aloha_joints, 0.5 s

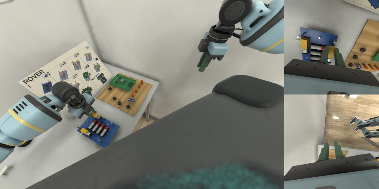R joints 69 85 -34 121 95 -105 -22, 355 -438 1067, 0 0 -100, -84 55 0, 19. L joints 80 24 -75 87 -114 85 95, 502 89 836, 0 -11 -99, 59 -80 9, 19. Torso joints 464. Base. Camera 142 -34 1372, 52 -27 -81, -46 -89 0
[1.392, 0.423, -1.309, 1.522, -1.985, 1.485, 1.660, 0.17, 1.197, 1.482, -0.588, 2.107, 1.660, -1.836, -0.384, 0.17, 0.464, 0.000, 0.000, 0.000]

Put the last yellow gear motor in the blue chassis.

[1.385, 0.420, -1.314, 1.507, -1.990, 1.472, 1.642, 0.00, 1.197, 1.481, -0.588, 2.107, 1.660, -1.836, -0.384, 0.17, 0.464, 0.000, 0.000, 0.000]
